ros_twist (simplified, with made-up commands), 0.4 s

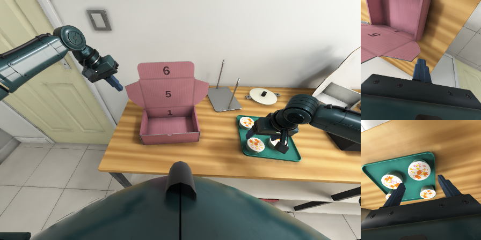R 415 -315 85, 25 -4 -97, 9 100 -1, 85. L 584 252 196, 17 -33 -93, -7 94 -35, 0. Base. Head 0 49. Camera 108 0 535, 66 0 -75, 0 -100 0

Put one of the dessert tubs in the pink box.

right_twist: {linear: {x: 0.000, y: -0.004, z: -0.102}, angular: {x: 0.00, y: 0.02, z: 0.00}}
right_gripper: {position: 0.082}
left_twist: {linear: {x: 0.000, y: 0.000, z: 0.000}, angular: {x: 0.00, y: 0.00, z: 0.00}}
left_gripper: {position: 0.000}
cmd_vel: {linear: {x: 0.000, y: 0.000}, angular: {z: 0.000}}
head: {pan: 0.00, tilt: 0.00}
